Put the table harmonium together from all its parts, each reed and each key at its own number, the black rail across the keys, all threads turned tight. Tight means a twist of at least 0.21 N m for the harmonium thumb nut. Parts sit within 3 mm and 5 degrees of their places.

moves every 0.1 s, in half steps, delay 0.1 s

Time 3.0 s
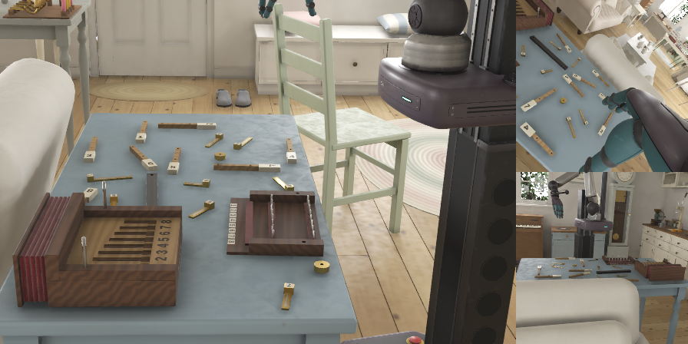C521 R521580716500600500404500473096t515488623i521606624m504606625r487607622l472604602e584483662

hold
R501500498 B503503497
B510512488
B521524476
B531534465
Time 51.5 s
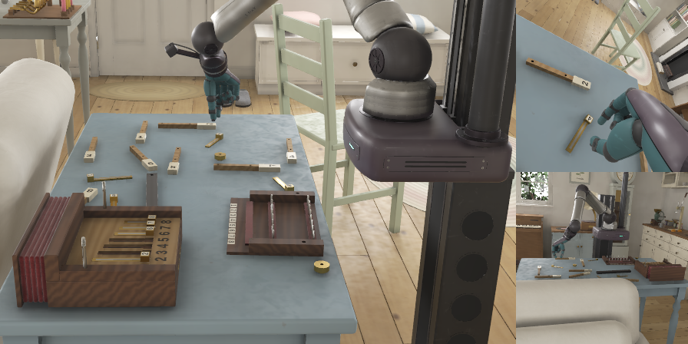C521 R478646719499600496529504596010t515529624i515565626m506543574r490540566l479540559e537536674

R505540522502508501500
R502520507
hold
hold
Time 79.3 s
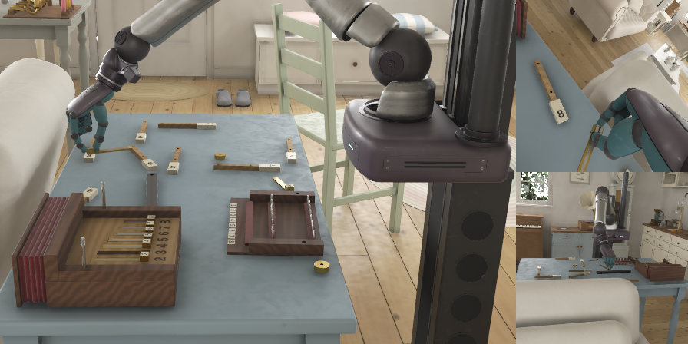C521 R414639641504600503410505457001t515535624i516559625m506544564r490541557l478541552e505533641

R558432357507402501500m500501499r500502499e518462471
R560448351507398501500
R562460348506396502500
R562470348506394502500
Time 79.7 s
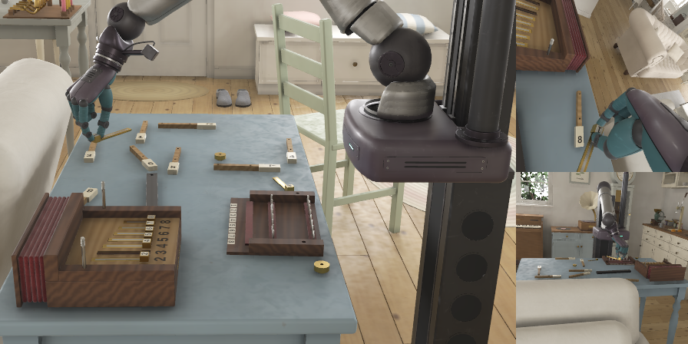C521 R420628624502600508435507425002t515535624i516559625m506545563r490543556l478542551e509526637

R564480349506394502500
R564488349505394504500
R563492351505396504500
R563496351503396505500
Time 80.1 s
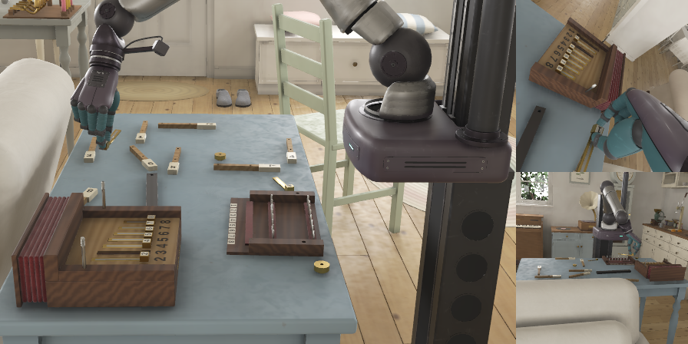C521 R430623598494599511491511401002t515535624i516559625m506545562r490543556l478542551e508525632

R563500351503396505500
R563504351502396507500
R562508352501396506500
R562512352499396507500
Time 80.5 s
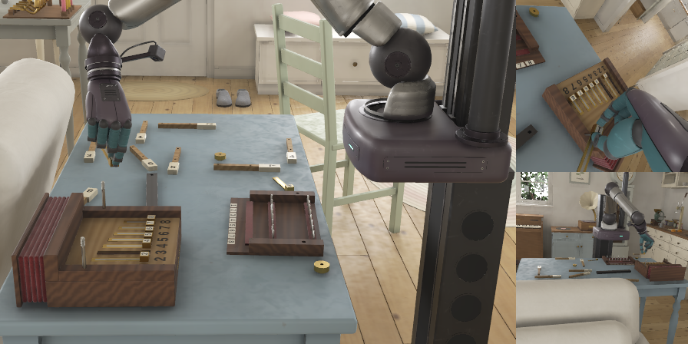C521 R439623575486599508543513411002t515535624i516559625m506545562r490543556l478542551e503527624

R562518352498396506500
R560522354498396506500
R561534357498398506500
R560548361498402506500
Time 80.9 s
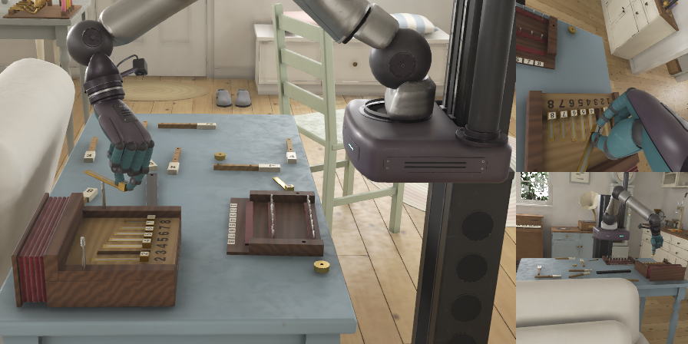C521 R447625555481598499579515441002t515535624i516559625m506545562r490543556l478542551e497533611

R553570376496412505500
R544586397496426505500
R529586431498448503500
R518572461498470503500
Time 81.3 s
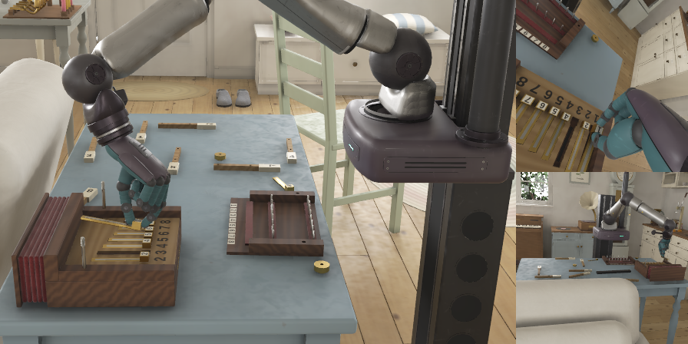C521 R456635531482597487598517491002t515535624i516559625m506545562r490543556l478542551e492543596

R510544485
R505522497
Rt502510497
hold
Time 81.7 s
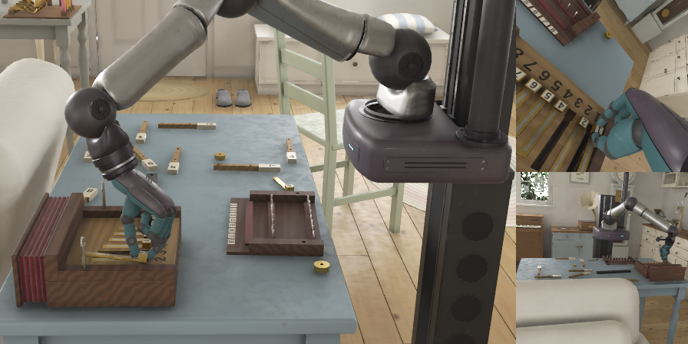C521 R458644526483597484598518504002t515535624i516559625m506545562r490543556l478542551e490549590

hold
hold
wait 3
R501496506
hold
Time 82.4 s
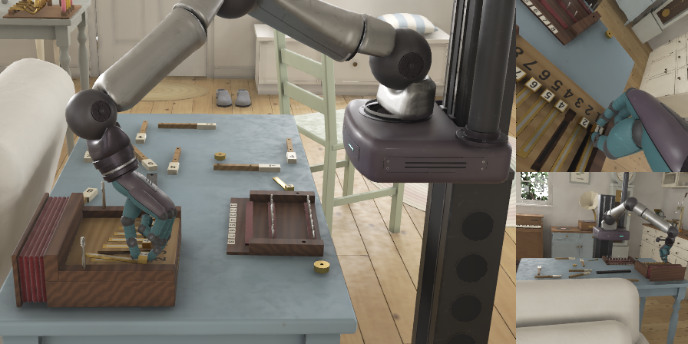C521 R458645526483597484598518504002t516535624i516559624m506545562r490543556l478542551e490549590

hold
hold
R502498501
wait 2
R503502500502498501500
R504504501
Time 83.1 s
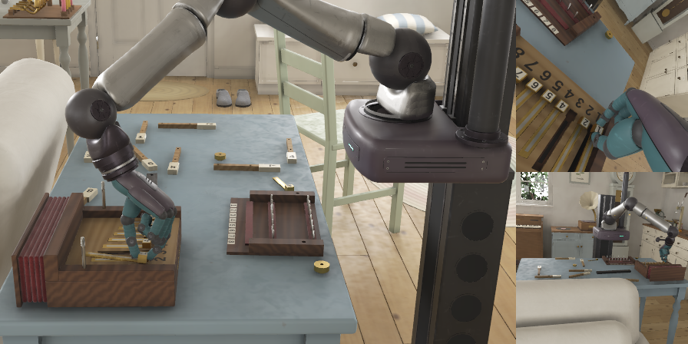C521 R458645526482597484598518504002t516535624i516559624m506545562r490543556l478542551e490549591

R504506501
R502506501
R502506501
R502506501
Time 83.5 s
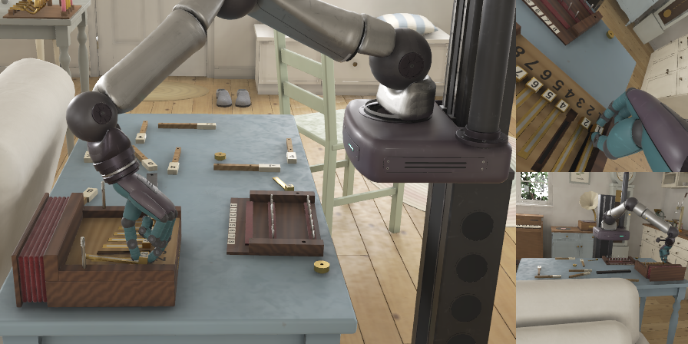C521 R458646526482597484598519505002t516535624i516559624m506545562r490543556l478542551e490550590

R505504504
R506502505
R507500508502500501500
R507498508506500499500
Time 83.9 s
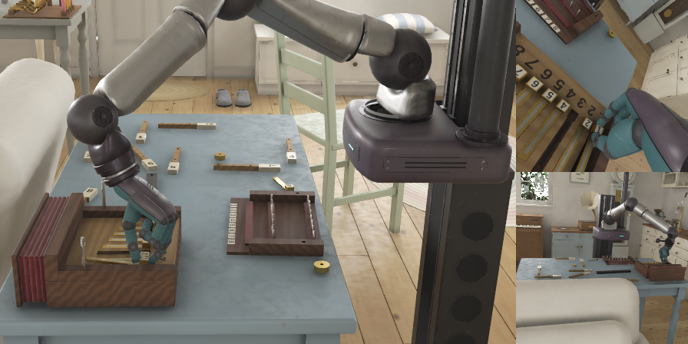C521 R458647526482597484598519505002t516535624i516559624m506545562r490543556l478542551e490550590

R506500502517502498500
R504502495528502497500
R501504493530502491500
R498504493527502483500
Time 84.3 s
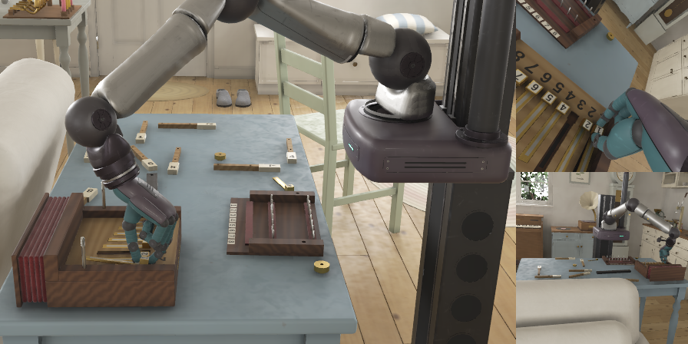C521 R458647527483598492598518506003t515534624i516558624m506545562r490543556l478542551e490551587

R495502496515500478500
R494502498506500479500
hold
hold
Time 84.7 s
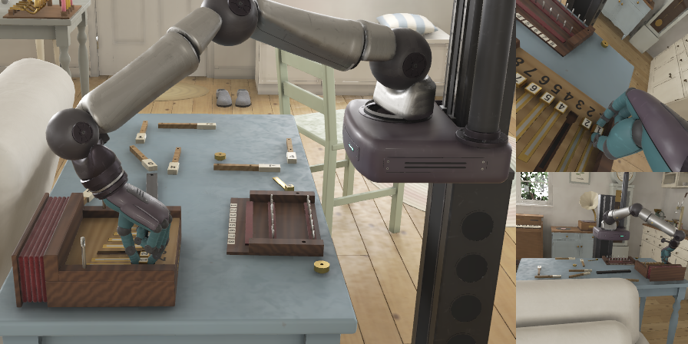C521 R458647526493600501600507507003t516534624i516558624m506545562r490543556l478542551e490559579

hold
R502500501498500499500
hold
hold
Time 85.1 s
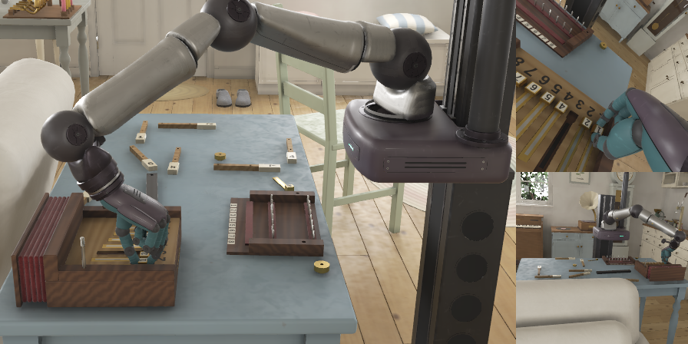C521 R458647526495600501600505506003t516534624i516558624m506545562r490543556l478542551e489561578

Rt501509497i501493498
R502498501t500503499i500498499
R502496501t500499500i500501500
R502494501t500497500i500503500
R503480502t500498500
R505468509500502500500
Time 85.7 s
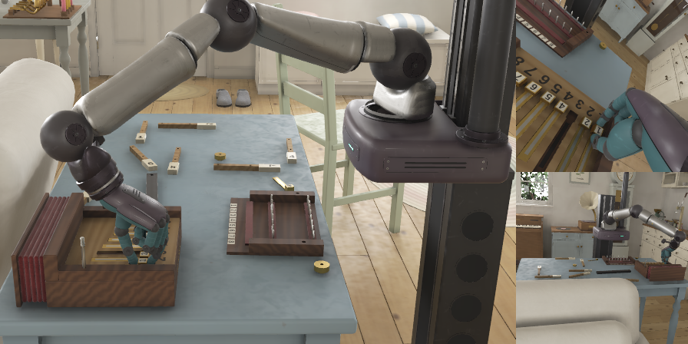C521 R457647526495600500600505506006t515532624i516561624m506545562r490543556l478542551e489562579

R522458540500512500500t500498500m500499503r500498502l500499502
R541460576500524500500i499502501m500500504r500499504l500498503
R563468614500536500500i499503501m500499505r500498507l501498506
R578476639500544500500m500499507l500500504e530376636
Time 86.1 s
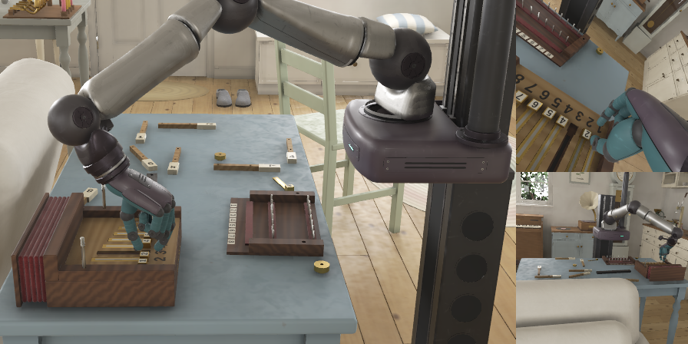C521 R460642532495600501600505500009t515530624i516563625m506545565r490542559l478540554e490555584

R587486651500548500500m500499506r500500504l500500503
R590492656500548500500m500501504r500500502l500500502
R592498658498550499500m500500502r500500502
R593500659498550499500m500500502
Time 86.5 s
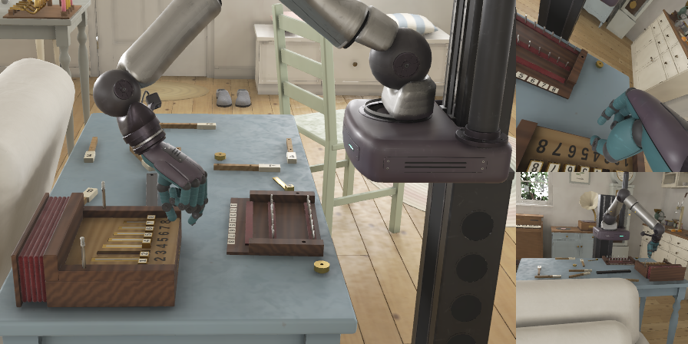C521 R473640554495600502597505476010t515530624i515564625m506544572r490541564l478540558e495536605

R593502659500550497500r500500502l501500501
R593502659500550497500m500500502r500499501
R592504658501548498500r500499501l501499501
R592506658500550500500
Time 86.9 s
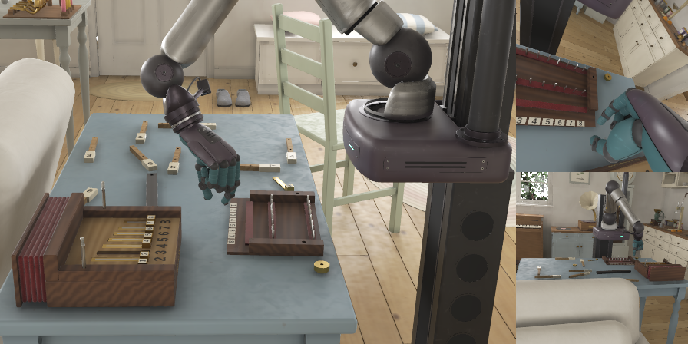C521 R486640578496600502587505451009t515529624i515564625m506544574r490541566l479540559e506524624

R590508656500548500500
R590510656500550500500
R589512655500548500500e593468569
R590516656500550500500e590476564
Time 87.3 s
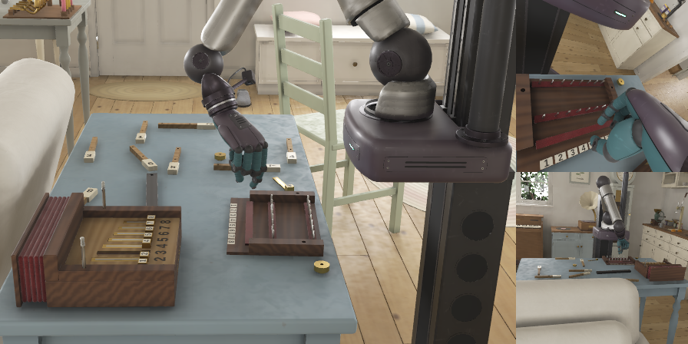C521 R500641602496600503572505431009t515529624i515564625m506544574r490540566l479539560e520516638

R590520653498548499500
R590528651500548500500
R583540640500544500500
R574550623501540498500
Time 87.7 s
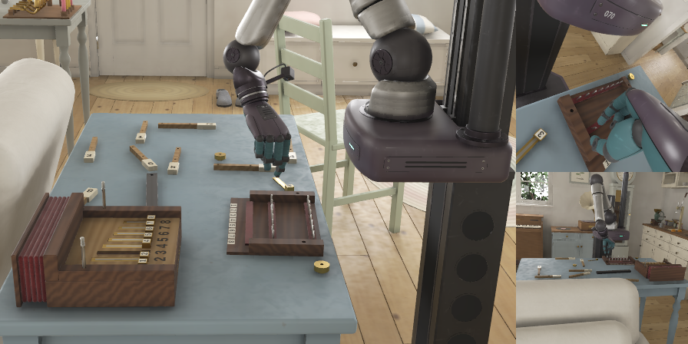C521 R511644622497600503554504416009t515529624i515564625m506544574r490540566l479539560e534513648

R553552588501528498500
R533548555501518498500
R516534525
R508520509
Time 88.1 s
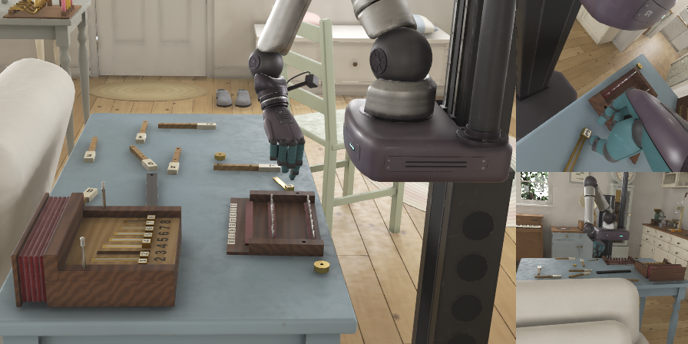C521 R521652639498600503538504408009t515529624i515564625m506544574r490540566l479539560e539518658

hold
hold
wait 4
R501500496
hold
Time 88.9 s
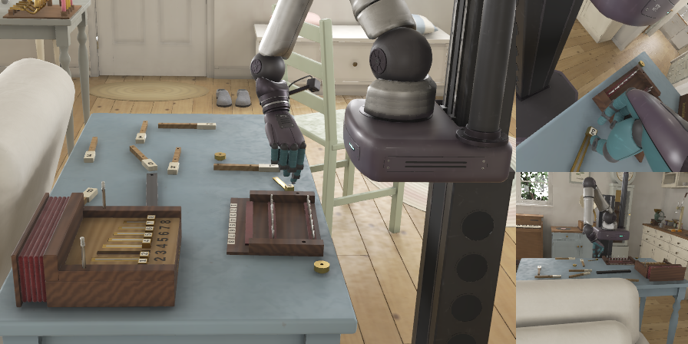C521 R521654639499600504537504407009t515529624i515564625m506544574r490540566l479539560e539519660

hold
hold
hold
R501508498
R500516500
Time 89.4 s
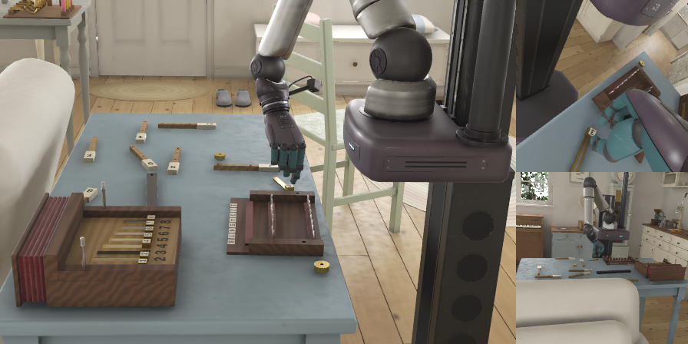C521 R521654639499600504537504407009t515529624i515564625m506544574r490540566l479539560e539519660

R500524500
R500528500
R500526500
R503520500t500504500i500496500
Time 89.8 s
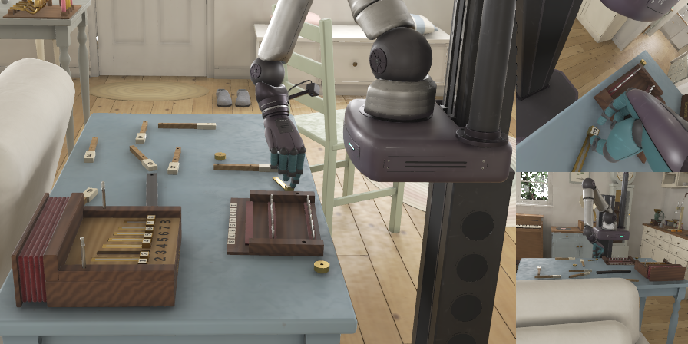C521 R521657639499600504537504407009t515529624i515564625m506544574r490540566l479539560e537522662

R503512500
Rt500501500i500499500
R500504500t500505499i501495498m500500499r500500499l500500499
Rt500509498i501490497m500500497r500500497l500500497
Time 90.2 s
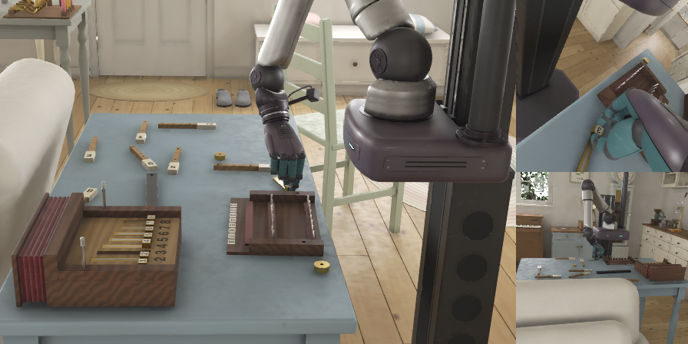C521 R521660639499600504537504407005t515532624i515561625m506544574r490540566l479539560e536524664

R500500500t501512497i502488497l501500497
Ri502489497m500500497r500500497
R501498498i502489496m500500497r500500497l501501497
R501492498m500500497
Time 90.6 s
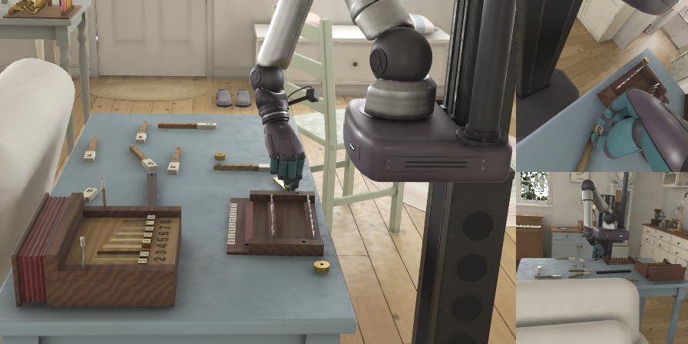C521 R521660639499600504537504407001t516535624i516559625m506544571r490540563l479539557e536524664

R500474497m500500497r500500497l500500498
R496452492502496501500t501511497m500500497r500500497l500500498
R481424467500488503500
R463408434502476504500m500500497r500501498l500501498
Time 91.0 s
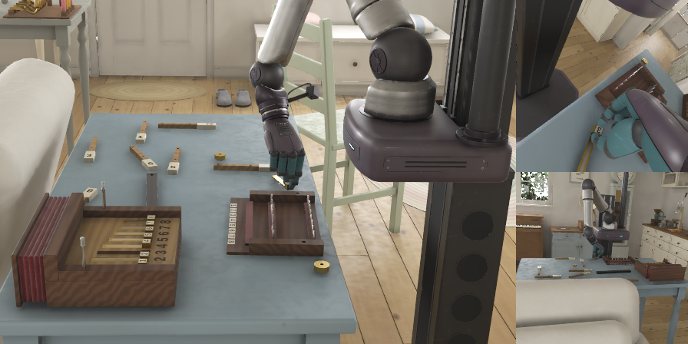C521 R521657639498600504538504407002t516534624i516558625m507544568r490540560l479539554e537522662

R442408400501464506500
R426422375502456507500i501490497m500500497r500501498
R416440359501450508500
R410454349501448508500t501511496m500501498r499501499l500501499e439490423
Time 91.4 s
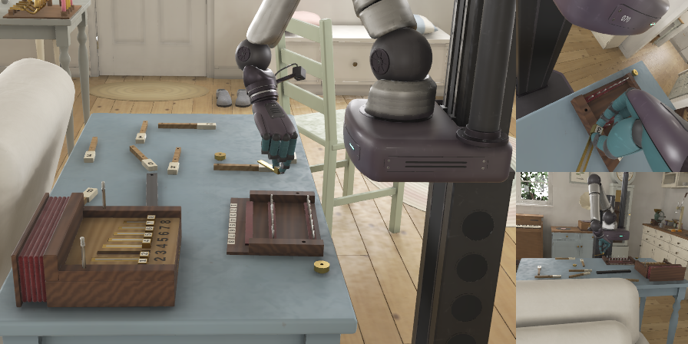C521 R515646630496600504548506413002t515534624i516558625m507544565r490541558l479540552e537513650

R407466344500446510500e426504429
R405472343498446509500e420516431
R405480343497444510500r500502499e413528433
R405484343497444510500
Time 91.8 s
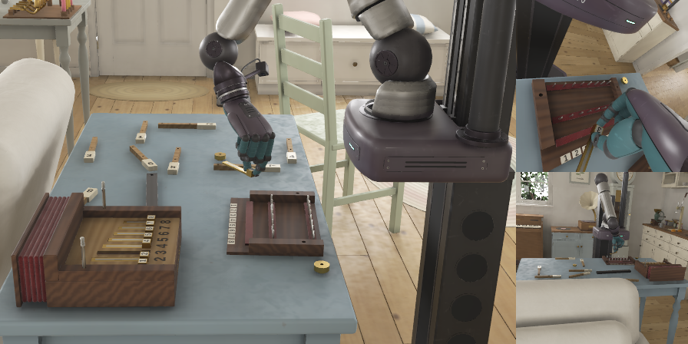C521 R499638604490599503572509432002t516535624i516559625m507545563r490541556l478541551e527512639

R405488343497444510500
R405490343495446509500
R405494343495444509500
R405496343495446509500
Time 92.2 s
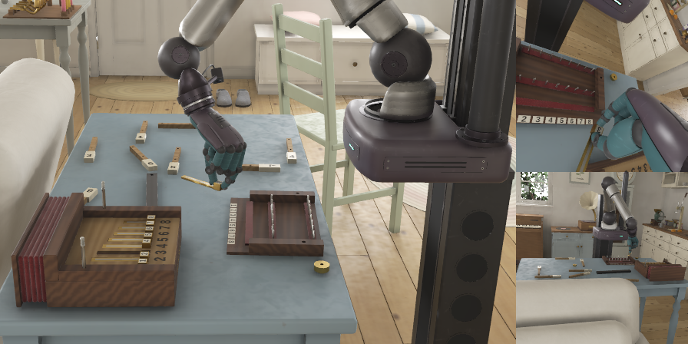C521 R483636580485599498589512455002t516535624i516559625m507545563r490543556l478541551e513518628

R405502343495444509500
R406508346493446509500
R411522355494448508500
R420534372494454508500
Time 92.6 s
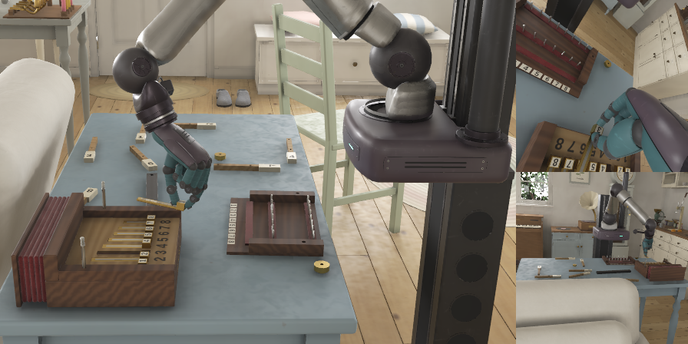C521 R468636556483598490597515483002t516535624i516559625m507545563r490543556l478541551e499530614

R443544408495466506500
R467546445
R485534478
R495520493499496502500
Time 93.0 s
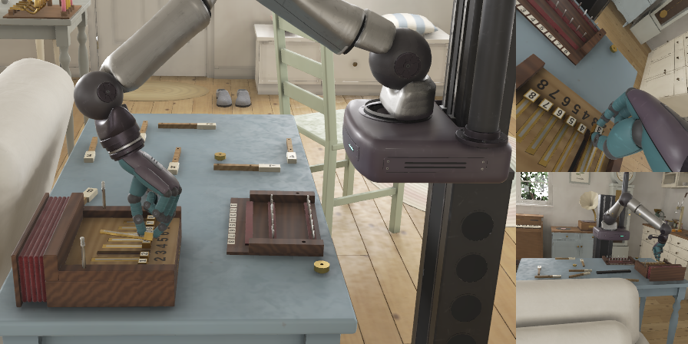C521 R458642539483597484598518502002t516535624i516559625m507545563r490543556l478541551e491543600

hold
hold
hold
hold
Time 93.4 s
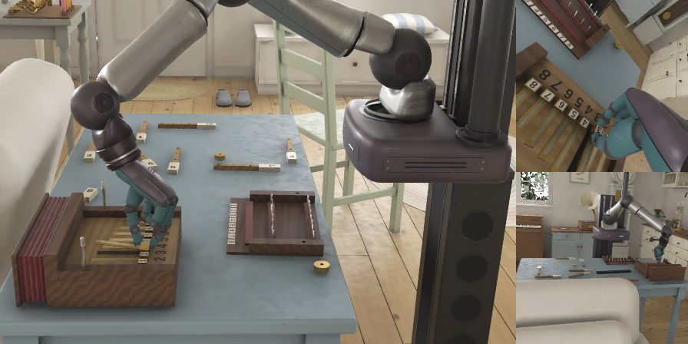C521 R457645538483597484598518504002t516535624i516559625m507545563r490543556l478541551e490546599

hold
hold
R502496504
R503496505
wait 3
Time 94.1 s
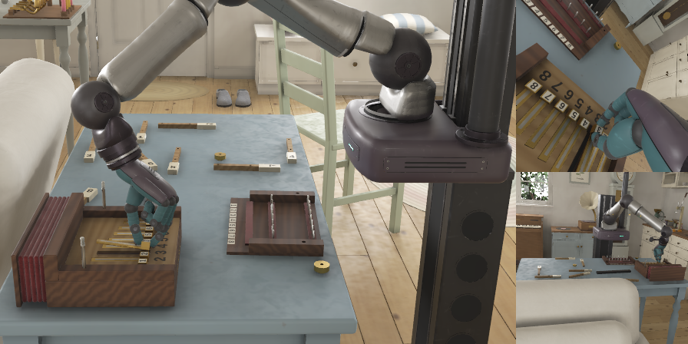C521 R457645538483597484598518504002t516535624i516559625m507545563r490543556l478541551e490546599

hold
R500504500503500500500
R500508500
R500510500
R500508503
R502504504
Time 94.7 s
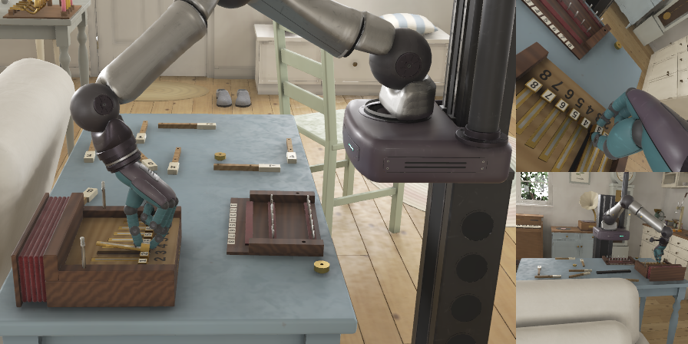C521 R457646538483597485598518504002t516535624i516559625m507545563r490543556l478541551e490546598

R505502507502500501500
hold
R508500506507502501500
R504500501517504498500
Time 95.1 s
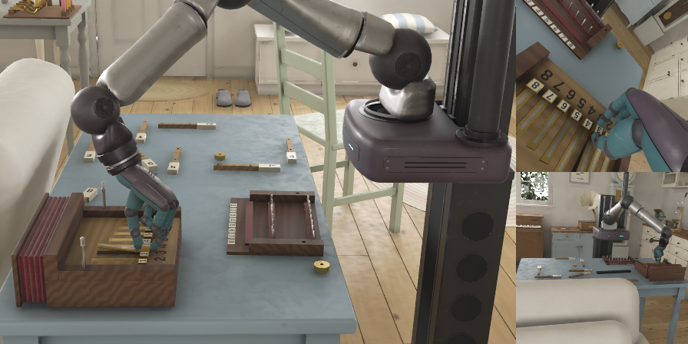C521 R457647539483597485598518504002t516535624i516559625m507545563r490543556l478541551e490547598

R504500495528504497500
R499502494530504488500
R497502495525502482500
R495502496515500478500
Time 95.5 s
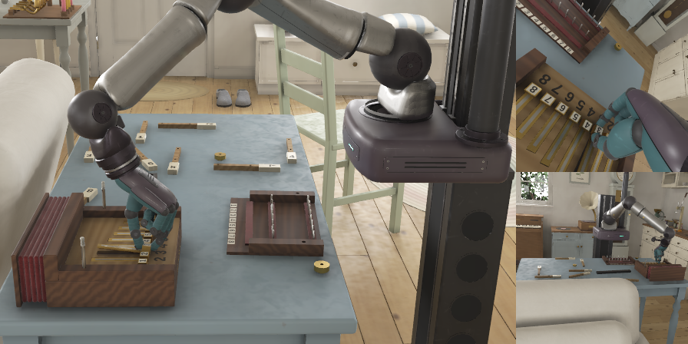C521 R458647538484599496599516505002t515534624i516558625m507545563r490543556l478541551e490548592

R494502498505500481500
R496500499
hold
hold
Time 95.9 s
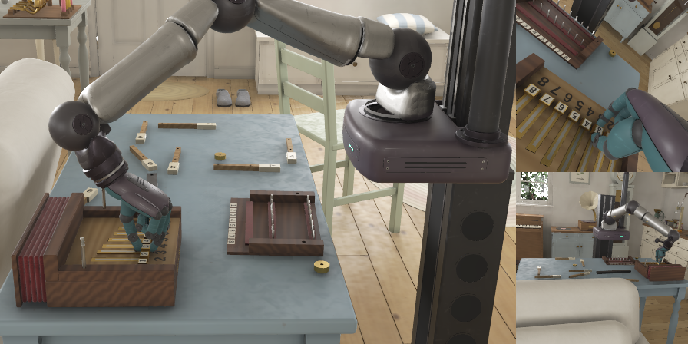C521 R457647538494600502600506505002t515534624i516558625m507545563r490543556l478541551e488556587

R502498501498500499500
hold
hold
Rt500508498i501492498
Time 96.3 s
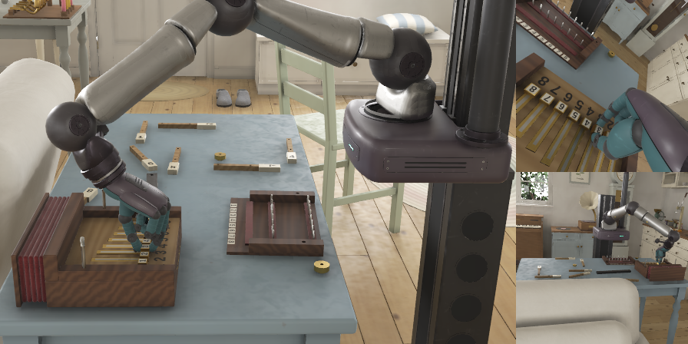C521 R457647538496600501600504505002t515534624i516558625m507545563r490543556l478541551e488557587

Rt500503499i500497499
R502496501t500499500i500501500
R502494501t500497500i500503500
R502488501t500497500i500503500
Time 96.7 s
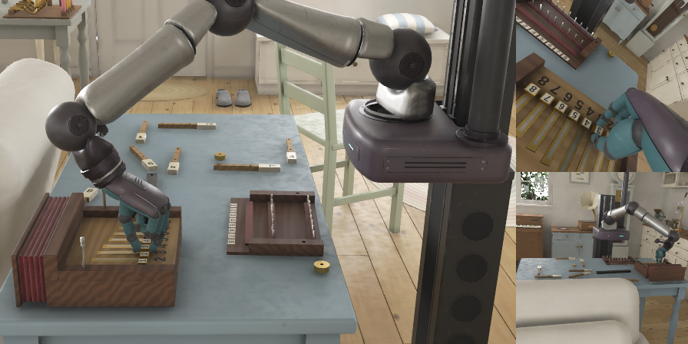C521 R457647538496600501600504505005t515533624i516560625m507545563r490543556l478541551e488557587

R502480501
R502476501i499502500m500500502r500499502l500499501
R500474503t500499500i499502500m500499505r500498504l500499503
R500480503m500497506r500499503l500499503
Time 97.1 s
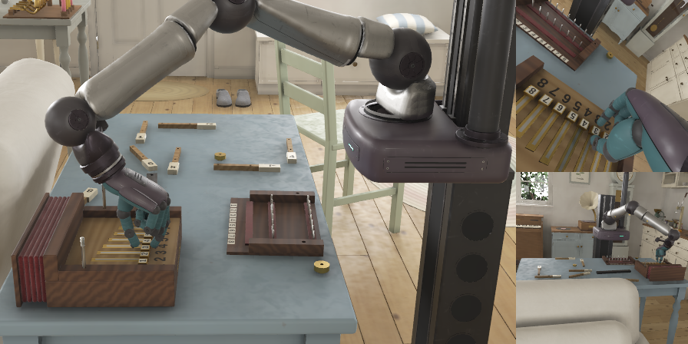C521 R457645538496600501600504505008t515530624i515563625m507545564r490542557l478541552e488555588

Ri500501500m500499506r500499506l501499505
Rt500499500i500501500
R503496502m499501504r500500504l500500503
Rm499501503r500500502l500500502
